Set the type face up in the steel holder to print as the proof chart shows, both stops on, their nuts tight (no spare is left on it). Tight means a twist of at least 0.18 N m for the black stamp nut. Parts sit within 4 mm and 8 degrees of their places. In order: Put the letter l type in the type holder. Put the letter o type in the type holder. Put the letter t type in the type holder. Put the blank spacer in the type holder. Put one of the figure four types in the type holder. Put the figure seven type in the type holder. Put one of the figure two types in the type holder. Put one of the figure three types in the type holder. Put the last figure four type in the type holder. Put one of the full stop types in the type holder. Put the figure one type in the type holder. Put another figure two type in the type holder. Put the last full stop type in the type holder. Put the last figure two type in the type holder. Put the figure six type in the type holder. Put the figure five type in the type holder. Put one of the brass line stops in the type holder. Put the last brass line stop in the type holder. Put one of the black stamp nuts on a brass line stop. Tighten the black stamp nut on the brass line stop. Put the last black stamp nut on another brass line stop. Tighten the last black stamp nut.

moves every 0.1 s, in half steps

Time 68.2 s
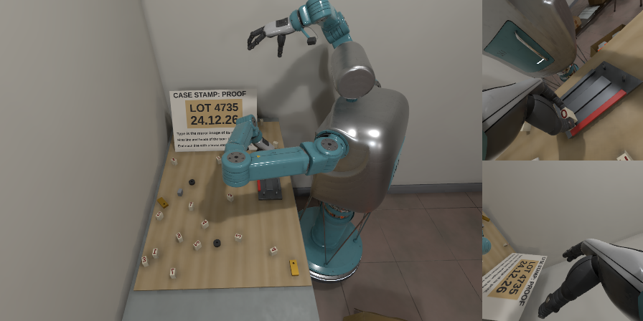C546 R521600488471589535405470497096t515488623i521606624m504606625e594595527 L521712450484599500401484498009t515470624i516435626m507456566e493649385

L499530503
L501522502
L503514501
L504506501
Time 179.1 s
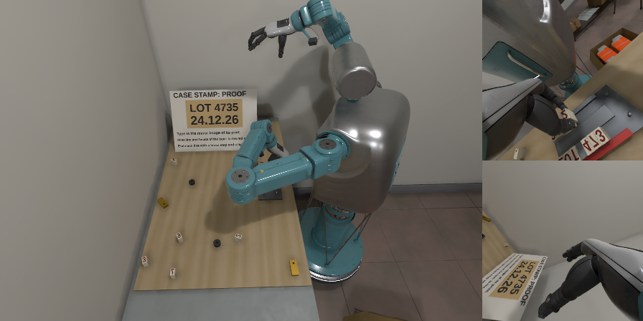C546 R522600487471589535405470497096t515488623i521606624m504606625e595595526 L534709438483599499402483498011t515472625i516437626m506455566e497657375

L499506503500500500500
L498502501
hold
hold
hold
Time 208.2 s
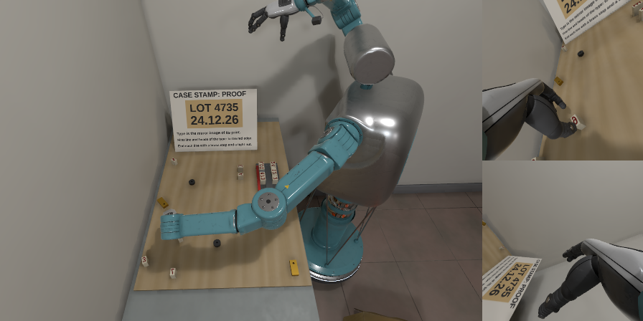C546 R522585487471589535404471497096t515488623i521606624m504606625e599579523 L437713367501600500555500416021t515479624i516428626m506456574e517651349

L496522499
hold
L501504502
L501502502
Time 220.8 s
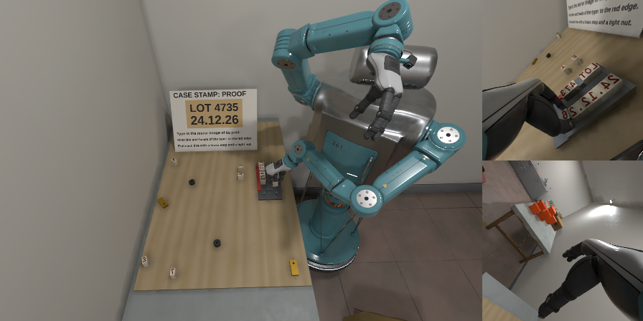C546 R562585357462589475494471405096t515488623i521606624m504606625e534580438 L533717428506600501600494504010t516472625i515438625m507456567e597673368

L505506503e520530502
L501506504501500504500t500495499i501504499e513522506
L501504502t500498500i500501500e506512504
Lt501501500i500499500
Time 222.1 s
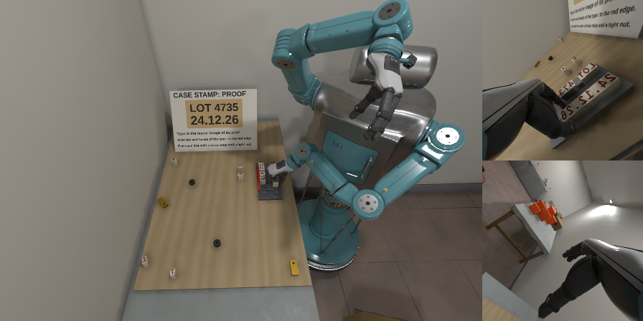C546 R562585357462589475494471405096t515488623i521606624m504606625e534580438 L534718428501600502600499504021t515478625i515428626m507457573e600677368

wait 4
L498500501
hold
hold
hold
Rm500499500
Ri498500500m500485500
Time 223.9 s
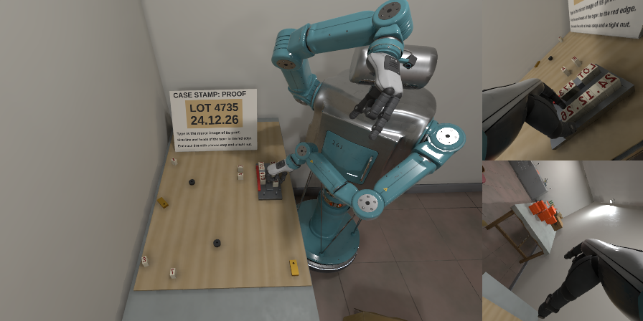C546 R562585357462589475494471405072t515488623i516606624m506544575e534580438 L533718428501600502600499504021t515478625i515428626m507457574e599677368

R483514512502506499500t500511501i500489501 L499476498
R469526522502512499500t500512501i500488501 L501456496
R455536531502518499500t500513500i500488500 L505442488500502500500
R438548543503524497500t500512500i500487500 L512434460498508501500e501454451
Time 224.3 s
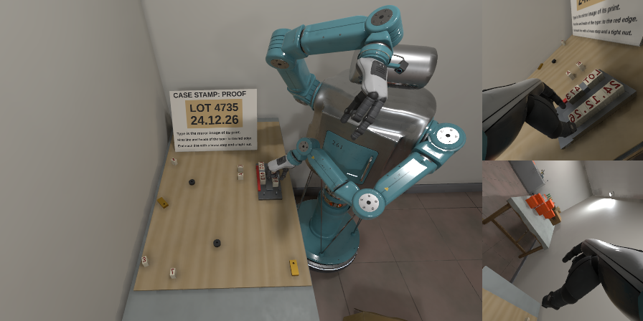C546 R556590362461589479486471405051t515502624i516591625m506544575e529581441 L534710427501600502600499503021t515478625i515428626m507457574e598674367

R426558551505530496500t500512500i500487500 L523436429499512498500e515428415
R415568557505534496500t500513500i500487500 L531444402499514498500e543432398
R411574562505536496500t500511500i500490500 L538454385499516498500e571454399
R408576566505538496500t500508500i500495500e446522553 L540460378501518497500e587468405
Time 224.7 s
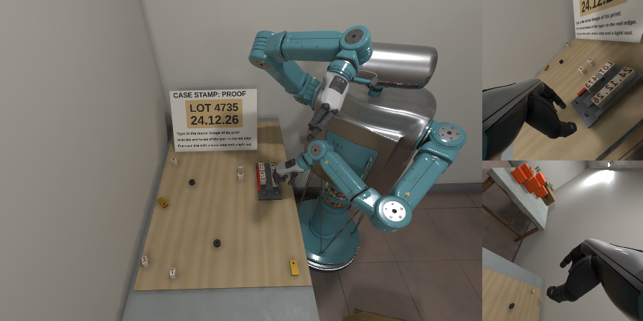C546 R539604374460591490464474410028t515517624i516575625m506544575e516585450 L540698408501600501600499494021t515478625i515428626m507457574e606662348

R406576566505538496500t500502500i500497500e456516560 L540464378501520497500e594470415
R406574566505538496500t500502500e458522560 L540464376500520500500e599468428
R406574566504538494500i500496500m500500499e463520560 L540462376500518500500
R406574566504538494500i499500500m500499500e467522561 L540464378501518497500
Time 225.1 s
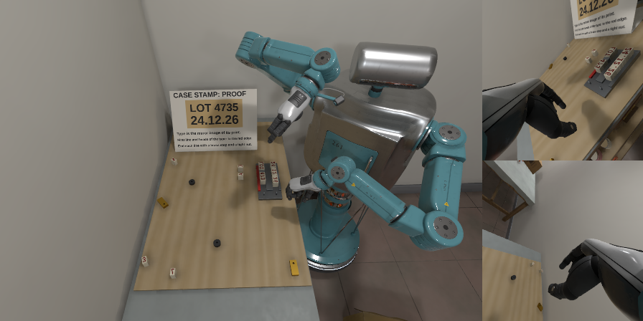C546 R519620389462592504440478423023t515520624i516572625m506544574e507589463 L548690383501600501598499480021t515478625i515428626m507457574e627656332

R406574566504536494500t500501500e466530557 L540464378501518497500
R405576564504536494500 L540464378499518498500
R405576564503538495500 L540464378500518500500
R406576566503538495500 L540466378500518500500
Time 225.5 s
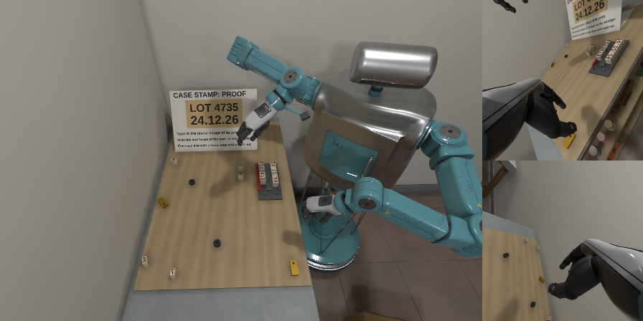C546 R500636403468594515421483442022t515521624i515572625m506543575e499598475 L557683357502600501594499467021t515478625i515428626m507457574e645650326

R404574567503536495500 L539464378499520498500
R404574567503536495500 L539464378499520498500
R404576567501538496500 L539464378499518498500
R406576566501538496500e488546548 L540464378499518498500
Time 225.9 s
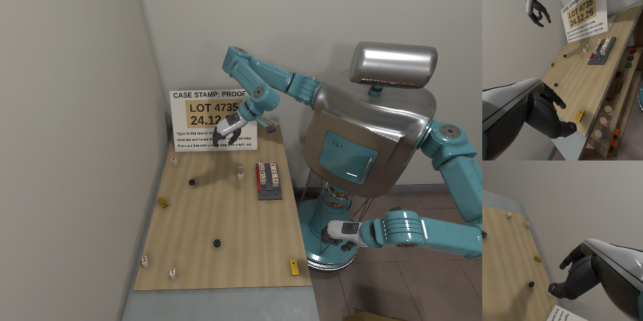C546 R480652418478595523407487465022t515521624i515572625m506543574e494610486 L565675331502600502589499455021t515478625i515428626m507457574e652647324

R404574567501536496500 L539464380497518499500
R404574567501536496500 L536468392497518499500
R404576567498536494500 L531472406499516498500
R404576567498536494500 L522480426499512498500e470466503
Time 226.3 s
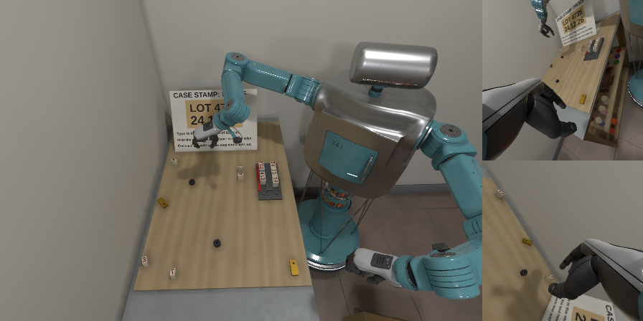C546 R460668432489595528401491491022t515521624i515572625m506543574e492620494 L573668308502600502583499444021t515478625i515428626m507457574e648641324

R403574569499536496500 L516486446497508499500e475466502
R404574569497536497500 L512490465
R404576569497536497500 L506494479497504499500
R402576567497538497500 L503498489
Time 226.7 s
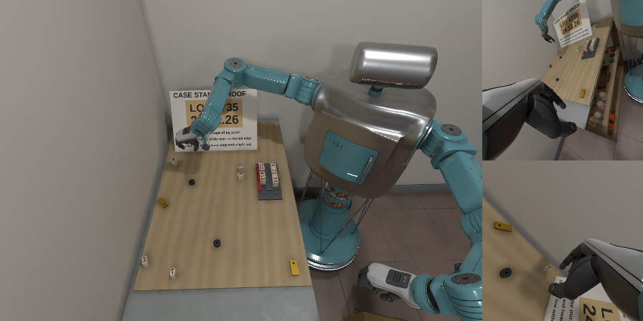C546 R440684447501596528402495518022t515521624i515572625m506543574e492627497 L576665299502600501580499440021t515478625i515428626m507457574e644636325

R403574565497536497500
R409572563497534497500 L500500500
R417570556496530499500
R433566545496524499500
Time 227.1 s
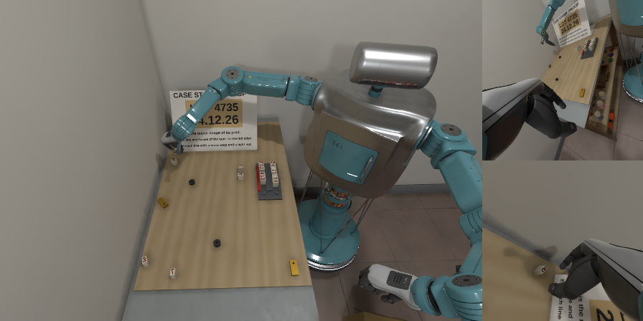C546 R422699461511596525410499543022t515521624i515572625m506543574e489633488 L576665299503600500580498440021t515478625i515428626m507457574e643636325

R449562531496518501500
R468556517498512501500
R480548509498506501500
R490534501
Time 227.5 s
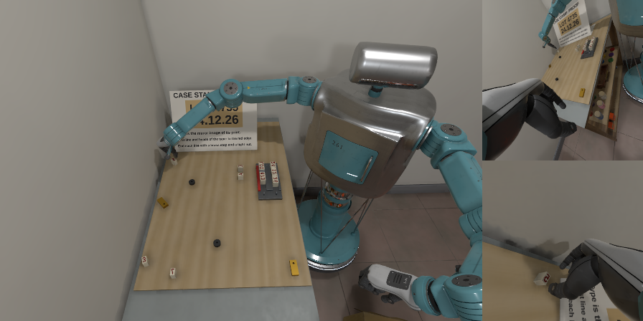C546 R414711466514596523414500552022t515521624i515572625m506543574e488641479 L576665299503600500580498440021t515478625i515428626m507457574e643636325

R496520499
R499510498
hold
hold
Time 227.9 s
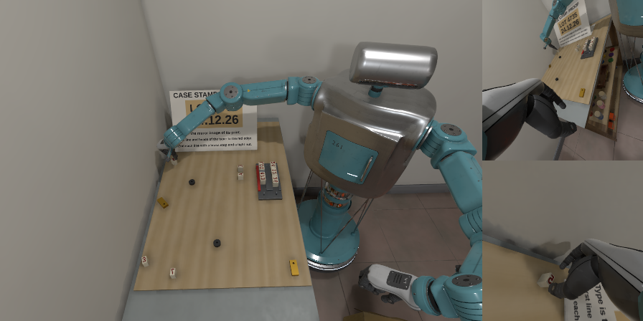C546 R414714466514597522414500551022t515521624i515572625m506543574e489643478 L576665299503600500580498440021t515478625i515428626m507457574e643636325

hold
R499498498500502500500
hold
hold
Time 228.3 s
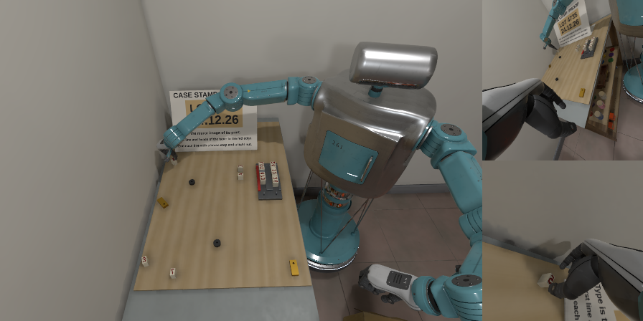C546 R413714466514597522415500552022t515521624i515572625m506543574e489643477 L576665299503600500580498440021t515478625i515428626m507457574e643636325

hold
R504512501500506500500
R507522502500512500500
R505526503
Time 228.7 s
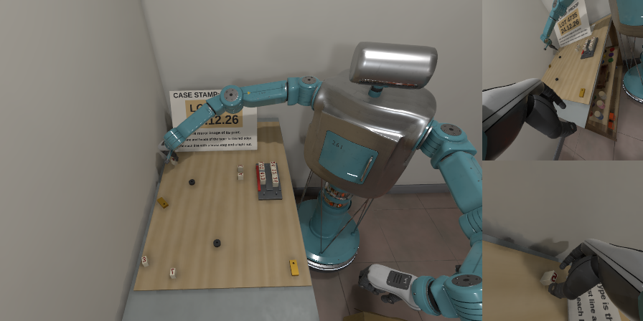C546 R414717466515597521417500556022t515521624i515572625m506543574e489644475 L576665299503600500580498440021t515478625i515428626m507457574e643636325

R501526502t500503500i500497500
R500522500t500505500i500495500
R500514500t500505500i500495500
R500508500t500505500i500495500m500501500
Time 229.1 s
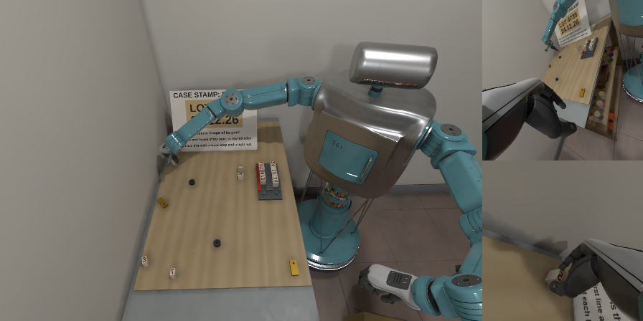C546 R414721467515597521418500557015t516526625i515568625m506543574e489647473 L576665299503600500580498440021t515478625i515428626m507457574e643636325

Rt499504500i500495500
Rt499505500i500495500
Rt500505500i501495500
Rt501503499i501497499
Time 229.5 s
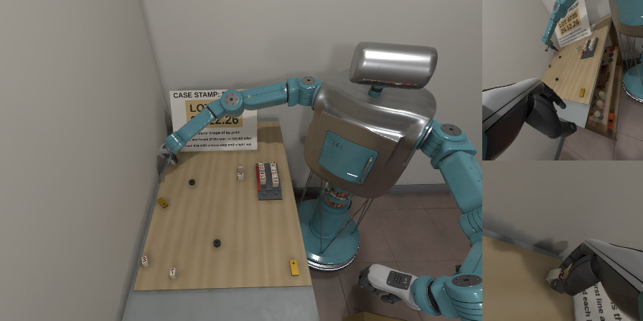C546 R414721467515597521418500557011t515529625i515565626m507544574e489648473 L576665299503600500580498440021t515478625i515428626m507457574e643636325

Rt501505498i501495498m500500497
hold
R500494500t500507499i500493499m500500497
R500484500m500500497
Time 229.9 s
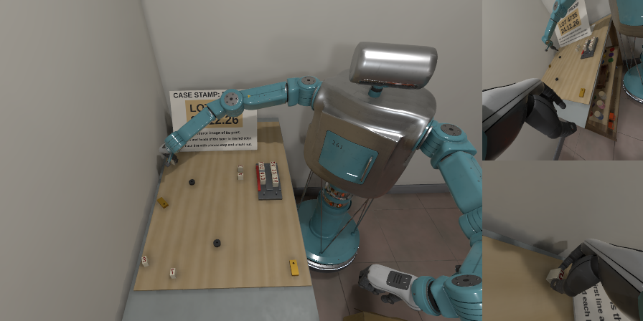C546 R414720467515597521418500557010t515529624i515564626m507544571e489647473 L576665299503600500580498440021t515478625i515428626m507457574e643636325

R500468500
R504450499i501493498m500500497
R515440495
R534440487
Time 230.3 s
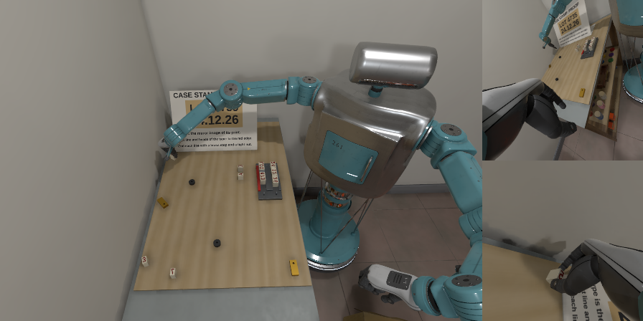C546 R417710466514597521418500557010t515529625i515564626m507544568e488641479 L576665299503600500580498440021t515478625i515428626m507457574e643636325

R556450478500498500500
R577462471499496498500m500500498
R593476464499496498500
R608488457499496498500e507478535
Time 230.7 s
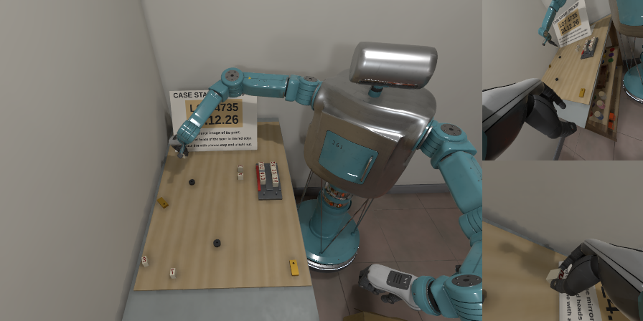C546 R433703459513597521416500554010t515529625i515564626m507544566e490634491 L576665299503600501580498440021t515478625i515428626m507457574e643636325

R617496454499496496500
R623500452499494496500
R624502454501494496500
R623502452501492496500
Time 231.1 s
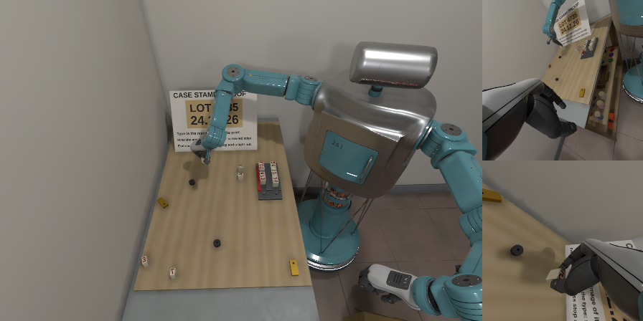C546 R459702449513597521413501550010t515529625i515564626m507544566e490632494 L576665299503600501580498440021t515478625i515428626m507457574e643636325

R623502452498490494500
R623502450498488494500
R623502452499484492500e493490452
R623504452499480492500
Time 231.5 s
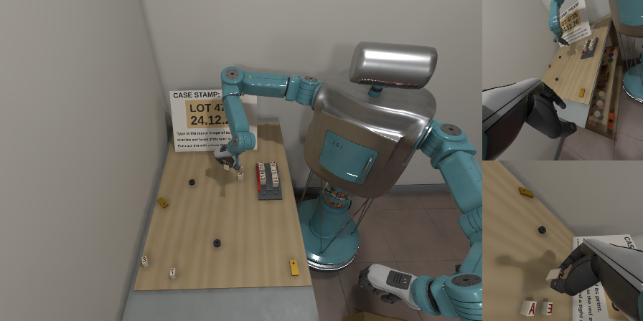C546 R484702439514597521409504540010t515529625i515564626m507544566e489631488 L576666299503600500580498440021t515478625i515428626m507457574e643636325

R623502452499472490500
R624502449498462486500
R617506452497458484500
R604510458498458486500
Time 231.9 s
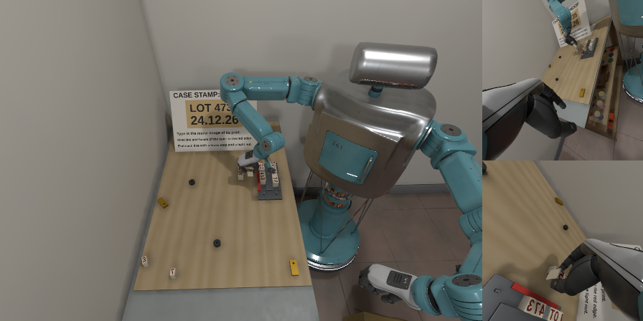C546 R508703429515596524402512515010t515529625i515564626m507544566e489631474 L576665299503600500580498440021t515478625i515428626m507457574e643636325

R582518467498464488500
R556528478499476492500
R532532488500488494500
R513524496501494496500e503506484
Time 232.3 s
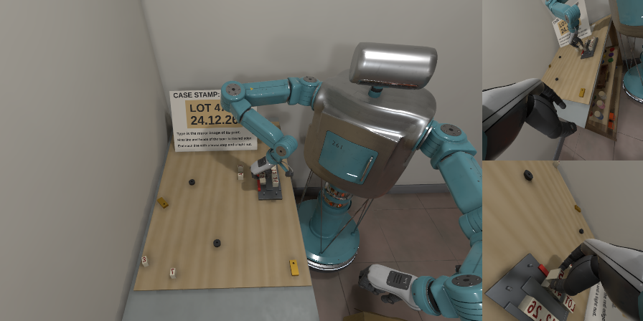C546 R519708425516595526401516499010t515529625i515564626m507544566e490634463 L576665299503600500580498440021t515478625i515428626m507457574e643636325

R502512499
R500504500
hold
hold
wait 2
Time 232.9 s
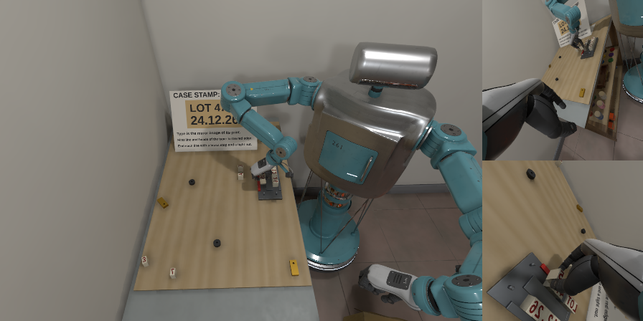C546 R519709425516595526401517499010t515529625i515564626m507544566e490633463 L576665299503600500580498440021t515478625i515428626m507457574e643636325

R501514504502502499500
R502526508504504499500
R502532506
R501530504
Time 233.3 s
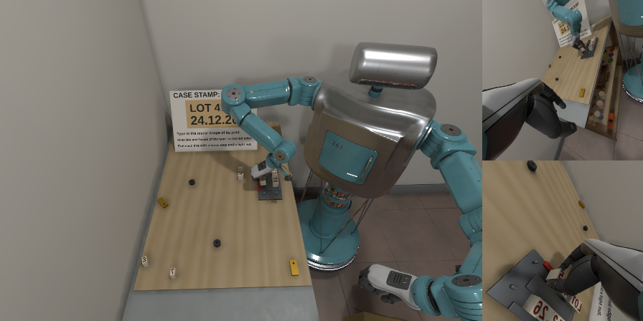C546 R519714426517595527402518501010t515529625i515564626m507544566e490636462 L576665299503600500580498440021t515478625i515428626m507457574e643636325

R501522502
R498514501
R496506501
R495502504
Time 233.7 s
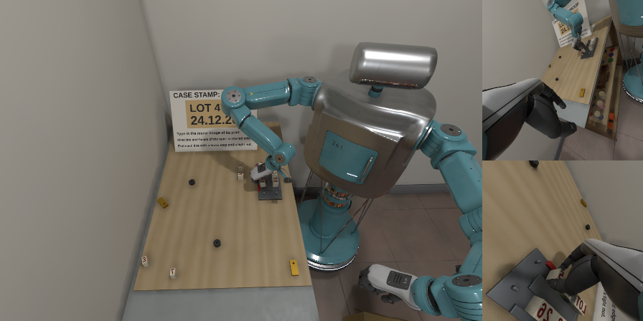C546 R519717427517595527402518501010t515529625i515563625m507544566e490638462 L576665299503600500580498440021t515478625i515428626m507457574e643636325

R501502502500500513500
R505504503501500523500
R509506503500500525500t502508498i501495499
R508506504500500519500
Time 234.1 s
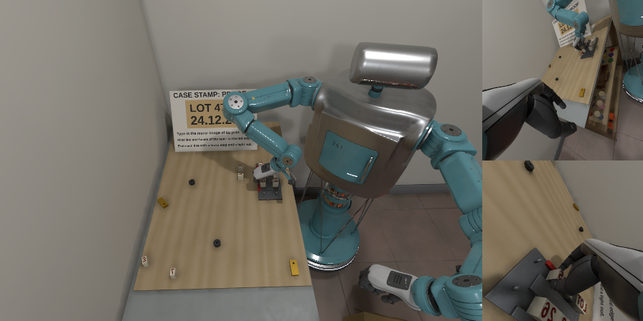C546 R520718427504596527400504501010t515529625i515563626m507544566e492640456 L576665299503600500580498440021t515478625i515428626m507457574e643636325

R506506504499500511500
R501508502t500505499i500496499
Rt500502500i500499500
Rt500499500i500501500
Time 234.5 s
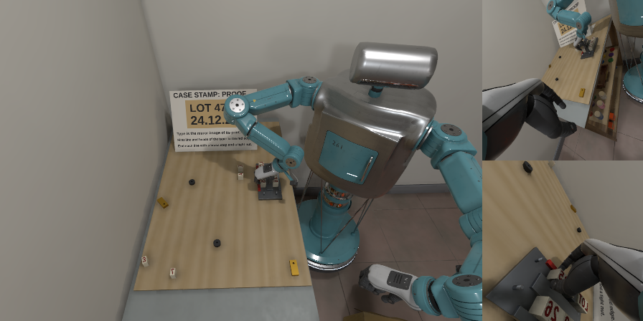C546 R520718427501596527400501501012t516528625i515564626m507544566e493641453 L576665299503600500580498440021t515478625i515428626m507457574e643636325

Rt500499500i500502500
Rt500498500i500502500
R500500500t500498500i500503500
Rt500495500i500506500m500500501
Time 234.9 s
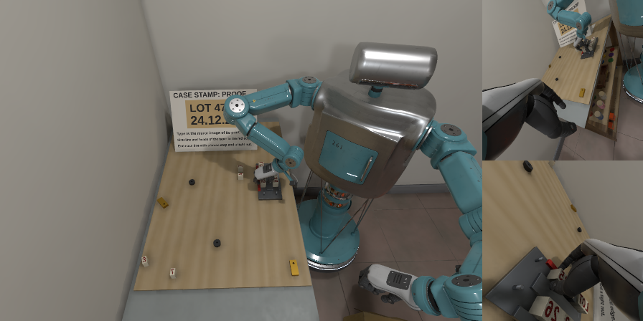C546 R520719428501596527400501501016t515525625i515567626m507544566e493641453 L576665299503600500580498440021t515478625i515428626m507457574e643636325

Ri500506500m500499505
hold
Rt500499499m499500506
hold
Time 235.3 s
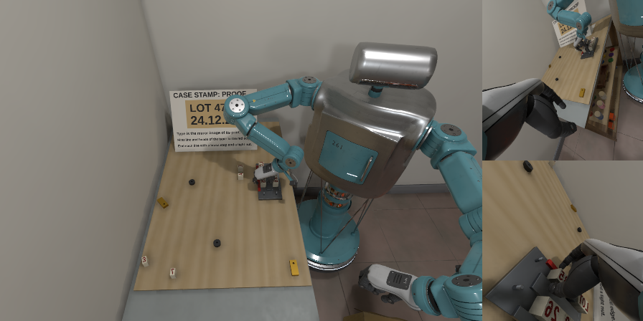C546 R520719428501596527400501501021t515522625i515572626m506543572e493641453 L576665299503600500580498440021t515478625i515428626m507457574e643636325

hold
Rm500500501
Rm500500501
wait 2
R500488500e501486497
R500476500e501468496
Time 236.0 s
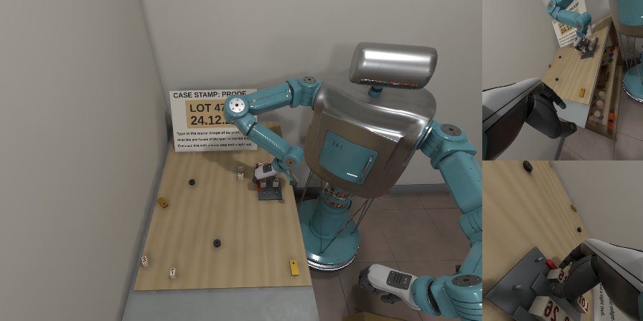C546 R520718428501596527400501501021t515522624i515572626m506543574e493640453 L576665299503600500580498440021t515478625i515428626m507457574e643636325

R496456499e500450500
R482444497e497446516
R448448489502498499500
R412462480503494501500
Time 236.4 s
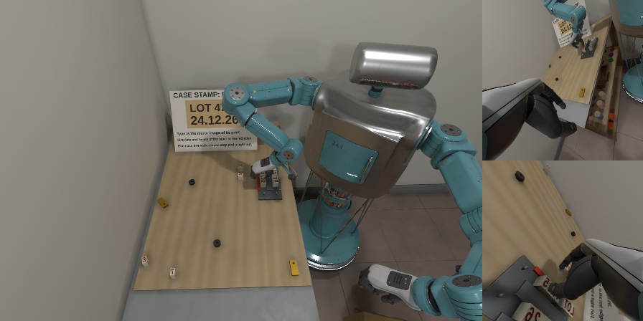C546 R515708426501596527400501500021t515522624i515572626m506543574e492630457 L576665299503600501580498440021t515478625i515428626m507457574e643636325

R385480474503492501500
R373494472503492501500
R367498471503492501500
R365500472503492501500
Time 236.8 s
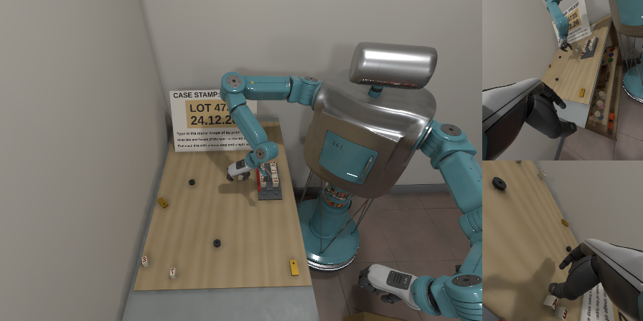C546 R490705421499596530400501495022t515522624i515572626m506543574e490627469 L576665299503600500580498440021t515478625i515428626m507457574e643636325

R367500471503490501500
R367500471503486501500
R367502471503482503500
R369502471505478503500
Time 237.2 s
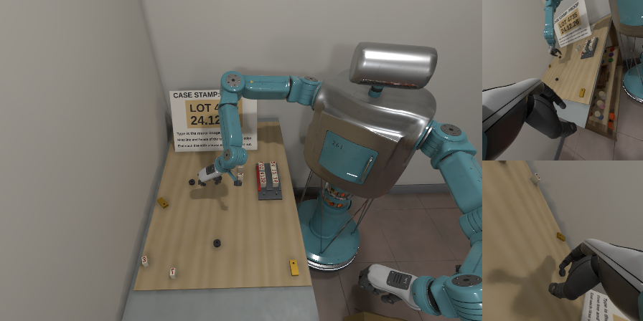C546 R461705415497595532401501486022t515522624i515572626m506543574e489628470 L576665299503600500580498440021t515478625i515428626m507457574e643636325

R370502468508472504500
R370502468510464505500
R370504468513450508500
R377510470514440510500
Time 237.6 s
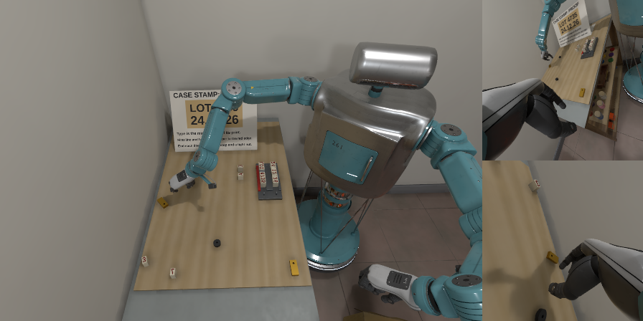C546 R433705410486592538408502461022t515521624i515572626m506543574e490632463 L576665299503600500580498440021t515478625i515428626m507457574e643636325

R398526476514444512500
R422544481510456511500
R453552486505470509500
R477550493502484506500
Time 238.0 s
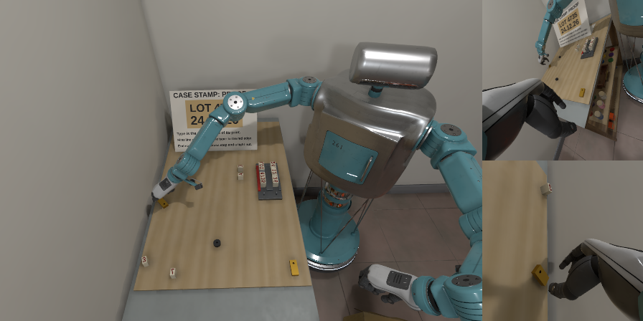C546 R416712406468587538425500434022t515521624i515572626m506543574e492641456 L576665299503600500580498440021t515478625i515428626m507457574e643636325

R492538496501492502500
R497524497
hold
R501504497
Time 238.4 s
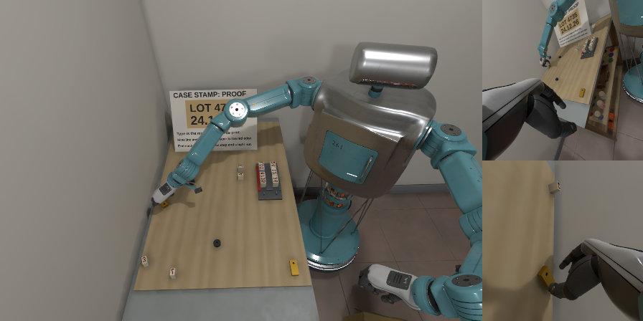C546 R414717405466587537427500432022t515521624i515572626m506543574e493646454 L576665299503600500580498440021t515478625i515428626m507457574e643636325

hold
hold
hold
R500512500
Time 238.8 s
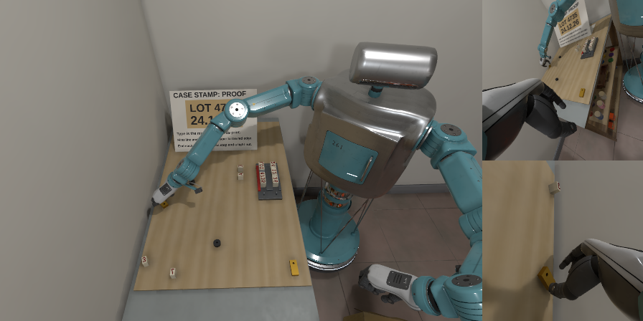C546 R414718405466587537427500432022t515521624i515572626m506543574e493646454 L576665299503600500580498440021t515478625i515428626m507457574e643636325

R500522500
R502530499
R500528500t500502500i500496499
R502522499t500504500i500494499
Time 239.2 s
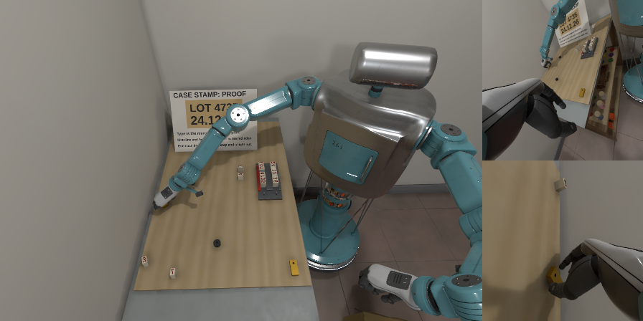C546 R414723405466587537427500432020t515522624i516570625m506543574e494650452 L576665299503600500580498440021t515478625i515428626m507457574e643636325

R500516500t500504500i500495500
Rt500504500i500497500
R500504500t500503500i500496500
Rt500503500i500496500
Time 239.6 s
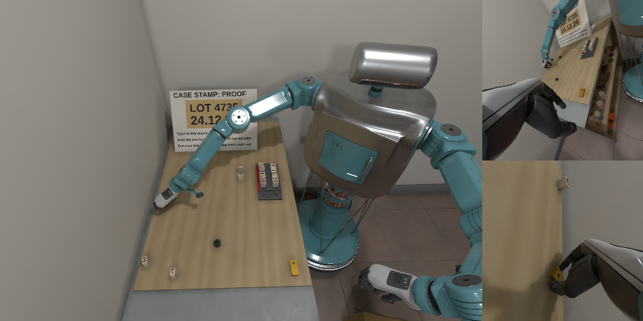C546 R415725405466587537427500432013t515526624i516566625m506543574e495651451 L576665299503600500580498440021t515478625i515428626m507457574e643636325

Rt500504500i500496500
Rt500504500i500496500
Rt500499500i500499500
Rt501505498i501494498m500500499
R500496500t501512497i501488496m500500497
